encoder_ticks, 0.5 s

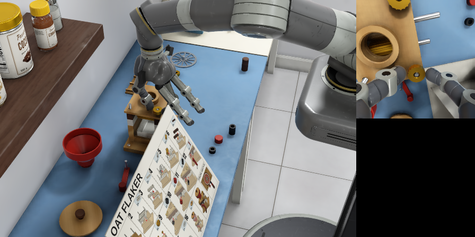R joints -60 57 -65 108 41 75 135, 554 122 172, -6 3 -100, -99 15 6, 28, tips 0 -26 175, 30 126 156, 0 25 178, -30 126 156. Torso joints 907. Base. Camera 89 1090 1098, 28 -68 -67, -93 -38 -1
1363,2697,1306,3278,2512,2901,3584,28,0,-26,175,30,126,156,0,25,178,-30,126,156,907,0,0,2048

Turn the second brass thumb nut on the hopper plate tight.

1404,2584,1423,3300,2429,2732,3108,30,0,-27,175,30,125,157,0,26,178,-30,125,157,907,0,0,2048
